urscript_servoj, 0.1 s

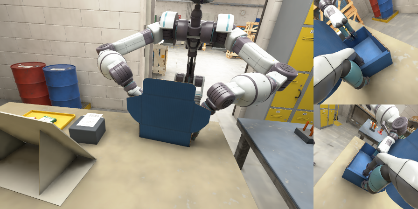R joints 86 45 -69 92 100 -67 -55, 709 -131 67, 0 1 -100, -4 100 1, 3, tips 22 41 153, 33 65 154, 6 66 153. L joints 87 39 -74 89 90 -65 -46, 725 96 23, 0 11 -99, -4 99 11, 10, tips 21 -42 152, 30 -71 153, 6 -72 152. Torso joints 460. Base. Camera 1394 99 498, -87 -23 -44, -28 96 6
servoj([1.5011, 0.7804, -1.2007, 1.5992, 1.7400, -1.1650, -0.9665]) # right
rq_move(248) # right
set_thumb([0.022, 0.041, 0.153]) # right
set_index([0.033, 0.065, 0.154]) # right
set_middle([0.006, 0.066, 0.153]) # right
servoj([1.5212, 0.6823, -1.2835, 1.5506, 1.5660, -1.1330, -0.8000]) # left
rq_move(234) # left
set_thumb([0.021, -0.042, 0.152]) # left
set_index([0.030, -0.071, 0.153]) # left
set_middle([0.006, -0.072, 0.152]) # left
set_torso([0.460])
set_base([0.000, 0.000, 0.0000])

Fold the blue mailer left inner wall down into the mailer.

servoj([1.4943, 0.7760, -1.2040, 1.5898, 1.7391, -1.1621, -0.9790]) # right
rq_move(255) # right
set_thumb([0.024, 0.072, 0.141]) # right
set_index([0.029, 0.046, 0.145]) # right
set_middle([0.006, 0.057, 0.149]) # right
servoj([1.5049, 0.6931, -1.2610, 1.5478, 1.6005, -1.1157, -0.8333]) # left
rq_move(226) # left
set_index([0.029, -0.076, 0.153]) # left
set_middle([0.006, -0.074, 0.152]) # left
set_base([0.000, 0.000, 0.0006])
